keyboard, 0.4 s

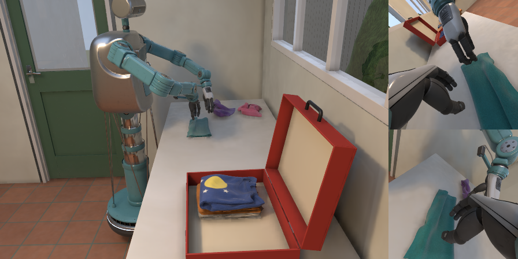R -26 643 1772, 0 100 0, 31 0 95, 41, tips 15 19 124, 21 75 125, 4 75 125. L 58 642 1877, 0 100 0, -30 0 96, 41, tips 15 -19 125, 21 -75 125, 4 -75 125. Base. Camera 749, -2 38 92, 100 5 0

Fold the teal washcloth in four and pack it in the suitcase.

R> a14 f26 w39 q11 z2 L> a12 f26 s23 e10 z2 index 0 -1 0 middle 0 -1 0
